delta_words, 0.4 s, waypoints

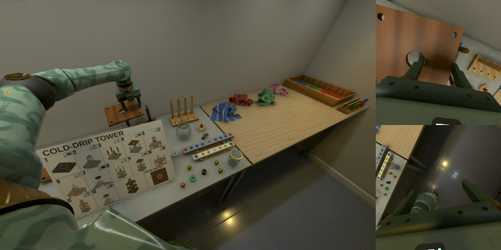R 475 198 10, 15 93 34, 91 0 -40, 110. L -305 399 575, -9 99 14, 84 0 54, 66. Base. Head 24 43. Camera 609, 0 68 73, 100 0 0

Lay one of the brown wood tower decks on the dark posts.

R right 0 L right 42 down 2 away 8 tipleft 1 close 10 E501500
